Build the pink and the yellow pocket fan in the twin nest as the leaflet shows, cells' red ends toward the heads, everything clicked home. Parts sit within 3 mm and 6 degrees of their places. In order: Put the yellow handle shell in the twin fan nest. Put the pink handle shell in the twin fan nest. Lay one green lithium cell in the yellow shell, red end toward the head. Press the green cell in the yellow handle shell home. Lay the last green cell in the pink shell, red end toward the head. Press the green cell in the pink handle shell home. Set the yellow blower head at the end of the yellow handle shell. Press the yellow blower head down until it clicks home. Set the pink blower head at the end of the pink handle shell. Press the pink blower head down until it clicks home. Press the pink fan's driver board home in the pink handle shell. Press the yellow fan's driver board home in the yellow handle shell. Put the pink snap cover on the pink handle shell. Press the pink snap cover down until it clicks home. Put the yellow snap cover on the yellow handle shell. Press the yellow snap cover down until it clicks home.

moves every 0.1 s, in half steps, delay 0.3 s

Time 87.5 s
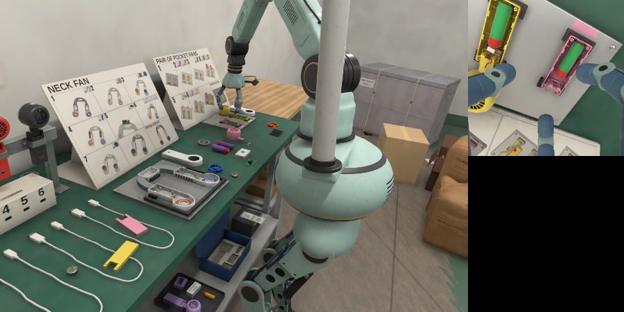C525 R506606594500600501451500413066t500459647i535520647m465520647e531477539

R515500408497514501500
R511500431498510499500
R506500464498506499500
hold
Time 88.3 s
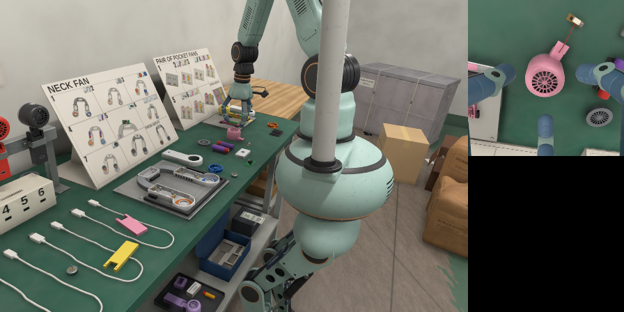C525 R513605554500600500433500426066t500459647i535520647m465520647e533465522

R484546505500498500500
R494542503
R500534500
R501524498
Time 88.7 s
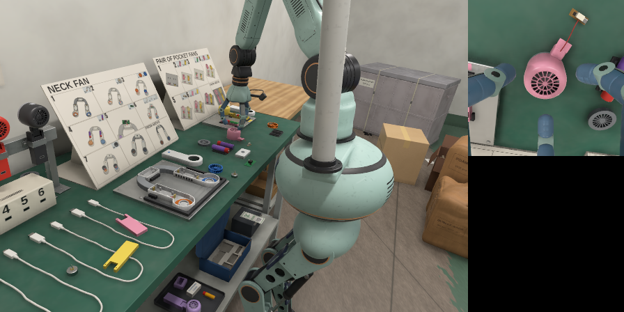C525 R511610555500600500434500425066t500459647i535520647m465520647e530468525

R500512500
R500504500
hold
hold
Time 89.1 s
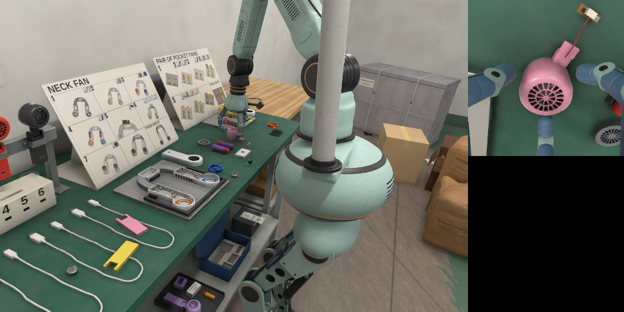C525 R510617556500600500434500425066t500459647i535520647m465520647e526473530

Rt500513500i490494500m511494500
hold
Rt500505500i496498500m504498500
Rt500504498i494496498m507496498
Rt500511495i486492494m515491493
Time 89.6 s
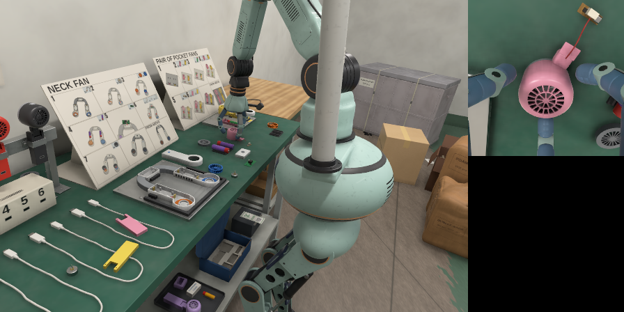C525 R510618556500600500434500425061t500462647i534519647m466519647e526474530

Rt500517493i479488491m521487490
R500484500m520488491
R500456500t500515495
R500440500
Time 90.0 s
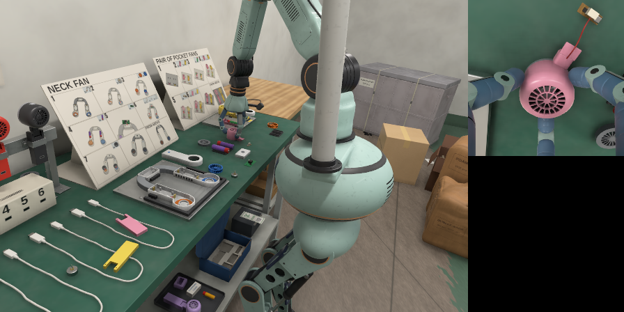C525 R510618556500600500434500425049t500468647i529516647m472516647e526474530

R500438500
R500454500
hold
hold
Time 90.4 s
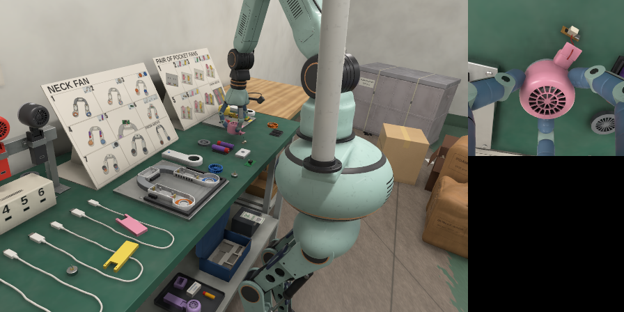C525 R510610555500600500434500425047t500469646i528516646m473516646e529468525

R499500502
hold
R500494500
R499468502
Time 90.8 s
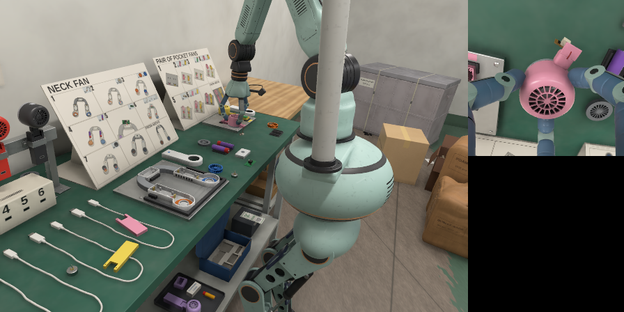C525 R510604555500600500434500425047t500469646i528516646m473516646e532465521

R496444511500498500500
R480452544500492500500
R465476579498486499500
R457492598498482499500
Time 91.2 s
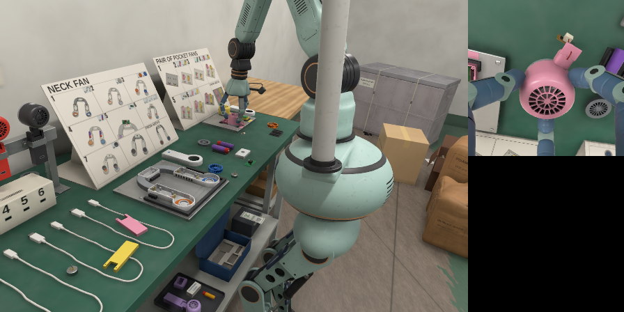C525 R510603555500600500434500425047t500469646i528516646m473516646e534463519

R456500599500482500500
R455500598500482500500
R456502597502480501500
R463518583502484501500
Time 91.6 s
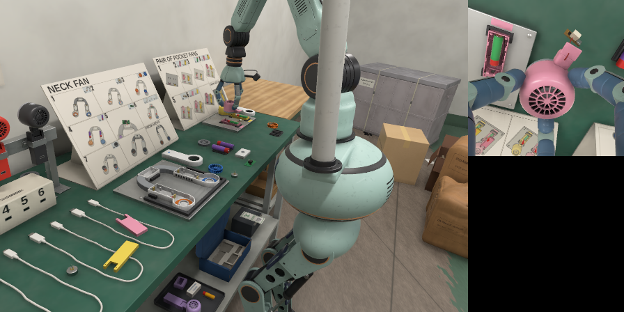C525 R503594570500600499441499419047t500469646i528516646m473516646e533465523

R472532567502488501500
R484542537
R494542510502498501500
R499526497
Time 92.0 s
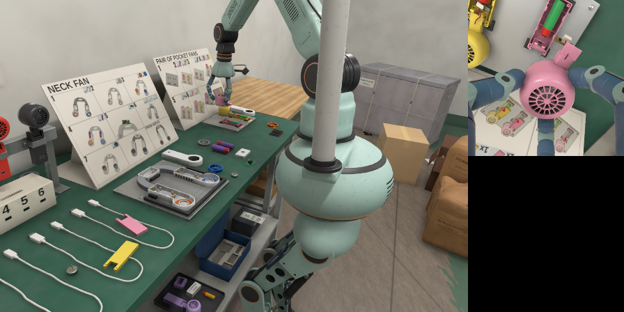C525 R494595591500600499453499412047t500469646i528516646m473516646e528476535

hold
R500500500
hold
hold
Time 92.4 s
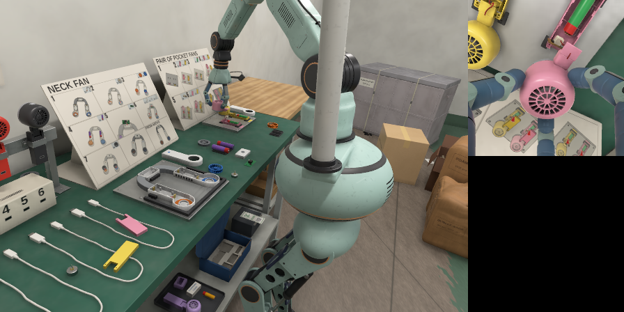C525 R492603596500600499456499410047t500469646i528516646m473516646e525483540

hold
hold
R499512497
R499526497
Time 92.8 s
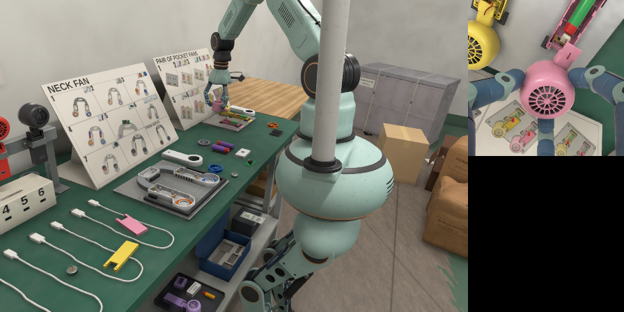C525 R492603596500600499456499410047t500469646i528516646m473516646e525483540

R498530499
R500528500
R500516500
hold
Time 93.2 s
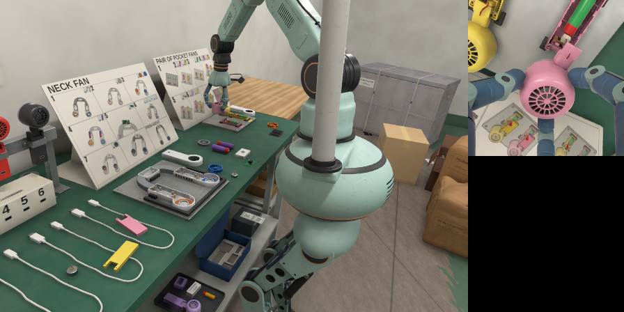C525 R492606595500600499456499410047t500469646i528516646m473516646e524484541

R500500500
hold
R498500495
R498500487
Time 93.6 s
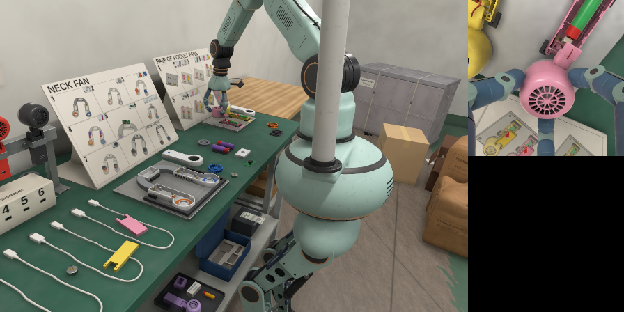C525 R492610595500600499456499410047t500469646i528516646m473516646e524486543

R499498486
R498498487
R498498487
R498498487
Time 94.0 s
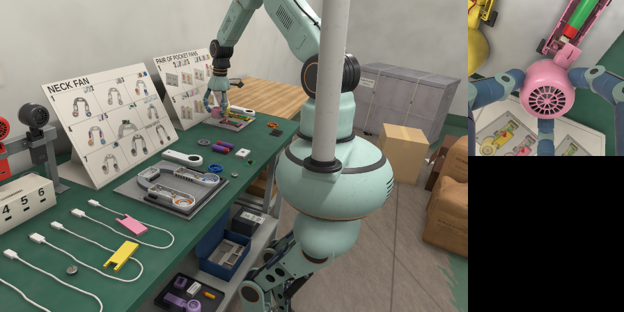C525 R492610594500600499456499410047t500469646i528516646m473516646e523486542

R498500492
hold
R505502507
R507502516
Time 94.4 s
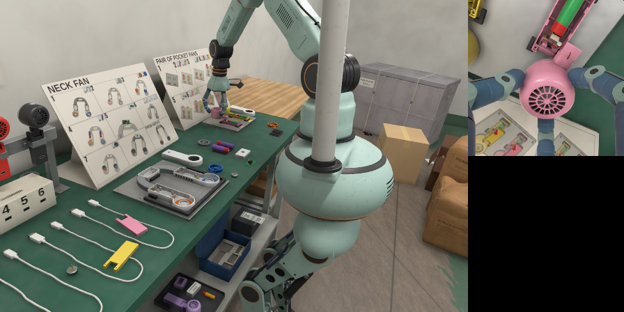C525 R491610591500600500456500410047t500469646i528516646m473516646e523484540

R497502517
R487502516
R488500509
hold
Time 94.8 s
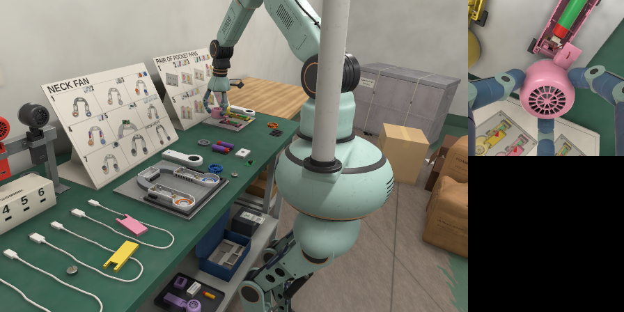C525 R492610592500600499456499410047t500469646i528516646m473516646e523485541

hold
hold
R501500494
R502498488
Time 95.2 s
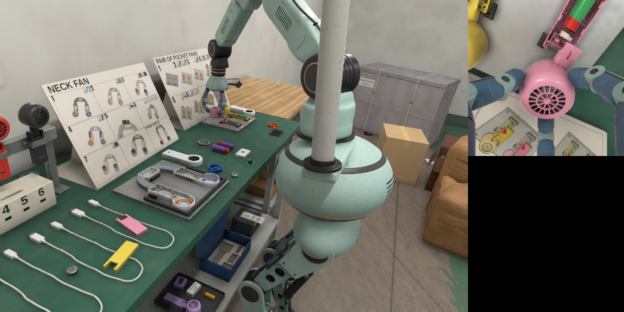C525 R490610595500600499456499410047t500469646i528516646m473516646e523487542

R503498486
R504498489502500501500
R504498489
R502498488
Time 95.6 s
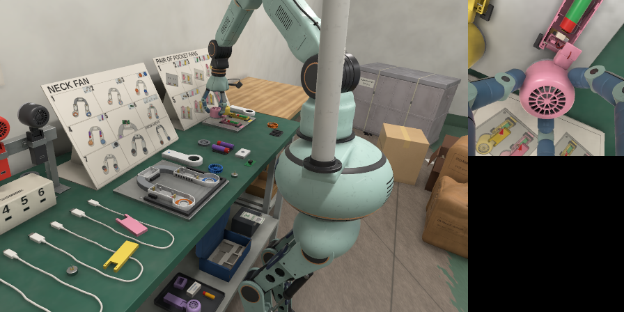C525 R490610593500600499456499410047t500469646i528516646m473516646e523486542

hold
R500500500
R504500509
R506500517
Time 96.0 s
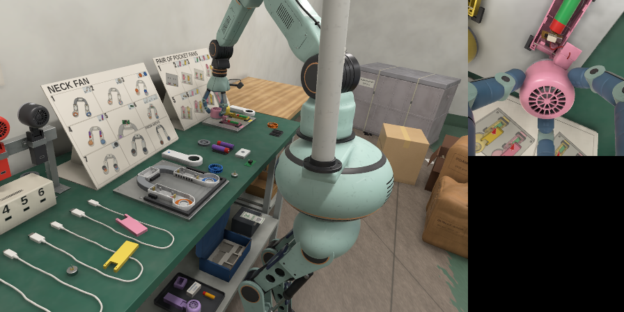C525 R491610591500600500456500410047t500469646i528516646m473516646e523484540

R497502519
R488502514
R489502508
hold
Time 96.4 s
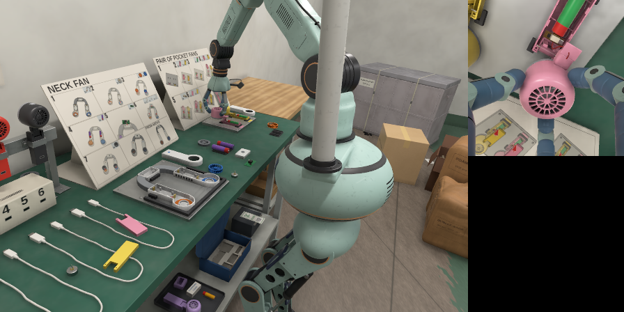C525 R492610592500600500456500410047t500469646i528516646m473516646e523485541

hold
hold
R498500503
R494502506
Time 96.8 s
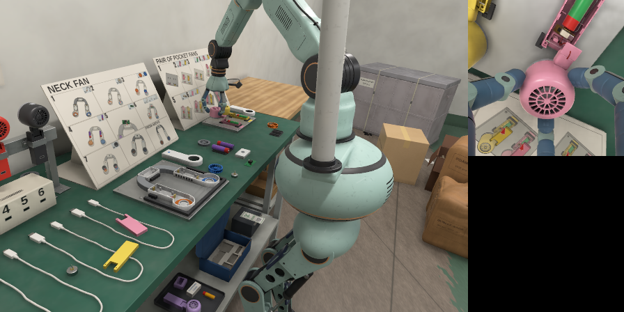C525 R490610594500600500456500410047t500469646i528516646m473516646e523486542

R494504506500498500500
R494504506
R492504507
R492504507
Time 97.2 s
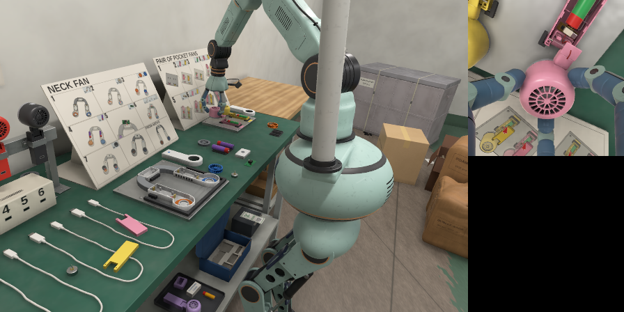C525 R489611595500600500456500410047t500469646i528516646m473516646e522487542

R496506507498500499500
R502508505
R506510506
R505510503
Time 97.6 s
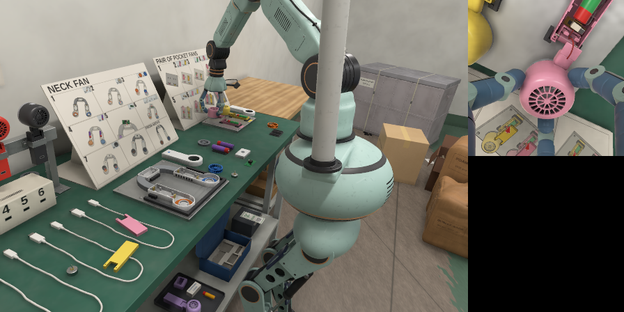C525 R488611596500600500456500410047t500469646i528516646m473516646e522489543

R502510501
R500510500
hold
hold
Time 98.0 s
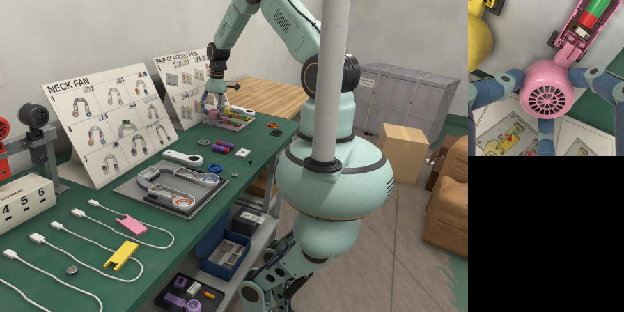C525 R489614597500600499457499410047t500469646i528516646m473516646e521491545

Rt500513495m518488492
Rt500506498i490495497m509494497
Rt500499500i501500500m500501500
Rt500498500i502501500m498502500
Rt500498500i503502500m498502500
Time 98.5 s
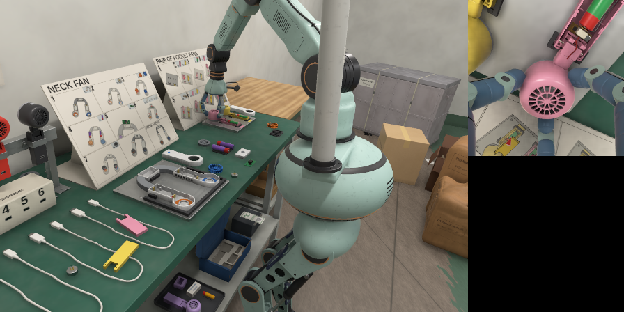C525 R488615597500600499457499410047t500469646i528516646m473515646e521491545

hold
hold
R500486500t500499500
R501464498502500501500
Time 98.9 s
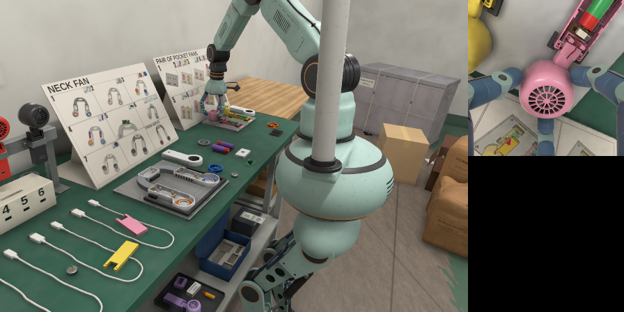C525 R489615597500600499456499410053t500466646i530517646m470517646e521491545

R509460480t500499500m499501500
R521476454t500499500
R525496443
R523510446
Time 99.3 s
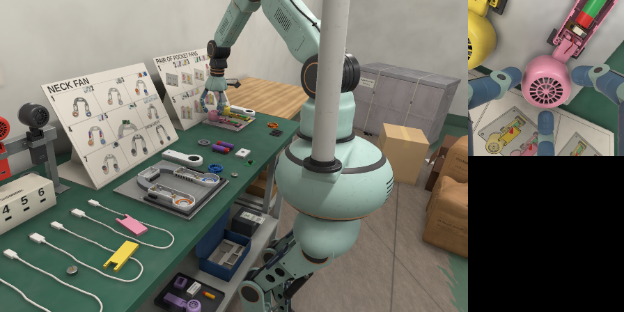C525 R489611597500600500457500410054t500465646i531518646m470517646e522489543

R516520463
R507528483
R502524497
R500512500
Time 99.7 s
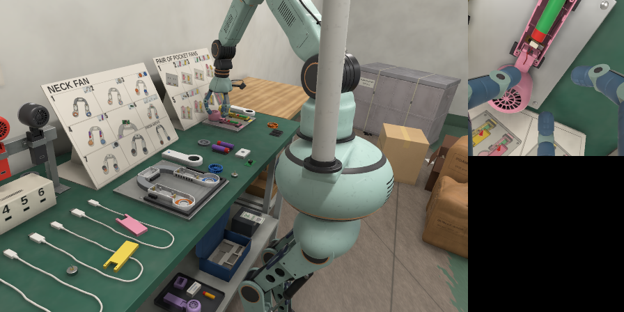C525 R494610585499600500457500410056t500464646i531518646m469518646e524481538

hold
hold
R500506500
R500514500
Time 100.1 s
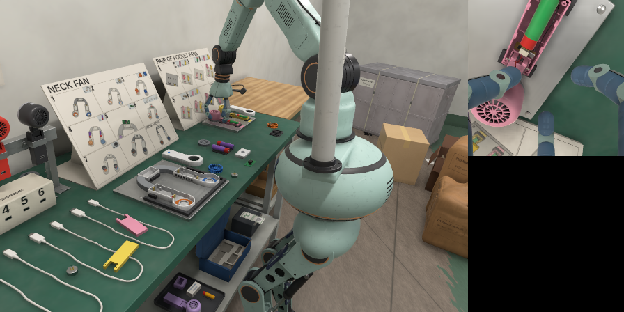C525 R494613584500600500456500410056t500464646i531518646m469518646e523483539

R500516500
R500516500
R500520500t500499501
R498524499t500498502
R499524497
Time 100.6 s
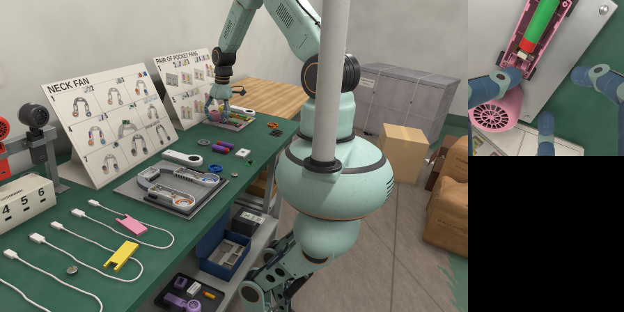C525 R494615584500600500456500410055t500465646i531518646m469518646e523484539

R499522497t500496503
R499510497
R499498497t500495503
R498490499
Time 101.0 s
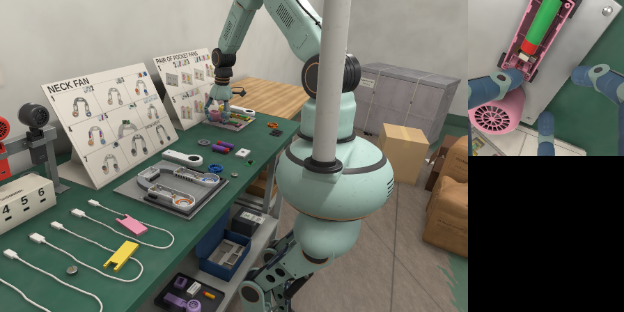C525 R495616585500600503456502410054t500467645i531518646m469518646e522484539

R500486500t500496502
R502488501t500499500
Rt500501499
Rt500502498
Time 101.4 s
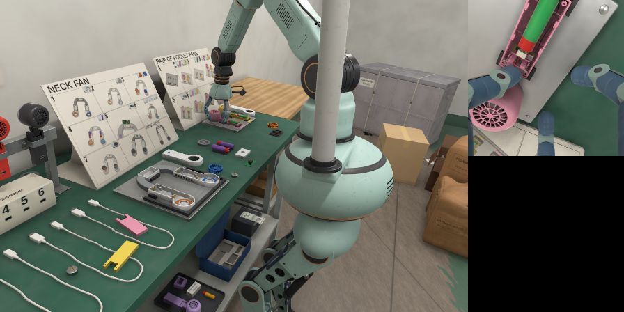C525 R494615584500600501456501410057t500463647i531518646m469518646e523483539

Rt500502499
R503500499t500506499i496498500m504498500
R516500500t500505500
R530500500t500505500m504498500
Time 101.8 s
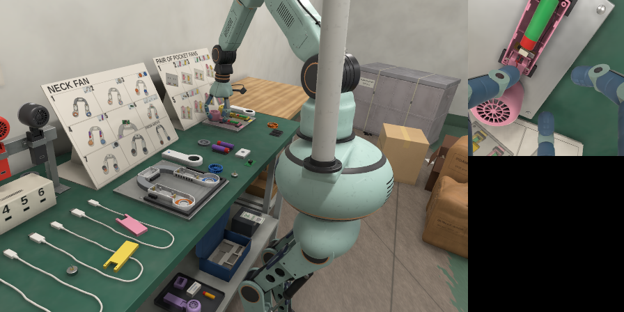C525 R494613584500600500456500410057t500463647i531518646m469518646e523483539

R522500501t500504500i496498500m504498500
Rm504498500
Rt500504499i495497499m505497499
Rt500501500i498499500m501499500
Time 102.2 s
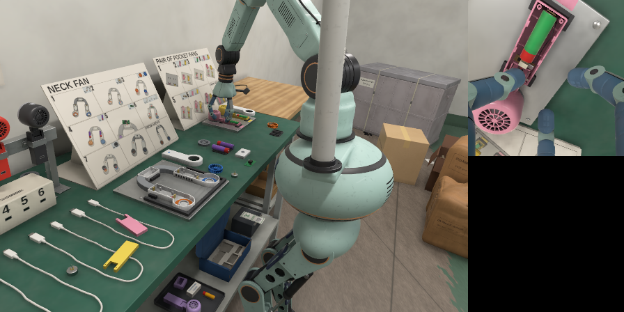C525 R498613584499600500456500410047t500469646i528516646m473516646e525482539

R501502498t500505499i493496498m507496498
R503512499t500502499i497498499m503498499
R504520500t500499501i502501501m498501501
R503516499500498500500
